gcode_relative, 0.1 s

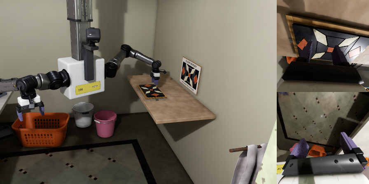R 378 -493 1047, 0 0 -100, 0 -100 0, 94. L 114 692 906, 0 -1 -100, 90 -44 1, 60. Base. Camera 1489 -775 1636, -68 62 -39, 66 75 6

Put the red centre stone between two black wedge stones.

T2 G91 G1 X-5.7 Y17.4 Z9.8 A-0.2 B0.2 C0.0 S93.6
